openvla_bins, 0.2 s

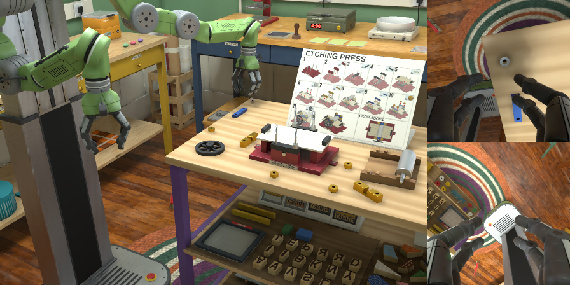R -276 4 1213, 4 90 43, -95 17 -27, 48, tips 18 -32 146, 18 32 147, -18 32 146, -18 -32 147. L 134 -216 1944, -3 93 37, 73 27 -63, 44, tips 19 30 146, 18 -31 146, -18 -30 146, -18 30 146. Base. Camera 715, -4 -90 -43

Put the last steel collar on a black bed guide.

128 128 128 127 128 128 97 128 128 128 128 128 128 128 128 128 128 128 128 128 128 129 128 128 128 89 128 128 128 128 128 128 128 128 128 128 128 128 128 128 128
